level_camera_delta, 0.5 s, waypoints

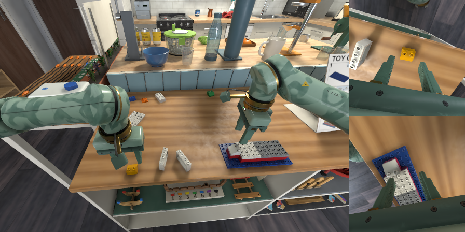R 224 354 302, 0 100 0, 10 0 100, 48. L -135 375 217, 0 100 0, -99 0 -13, 48. Base. Head 10 42. Camera 435, 0 67 74, 100 0 0

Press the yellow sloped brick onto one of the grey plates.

R500500500 L499528499500500500500 B500500500
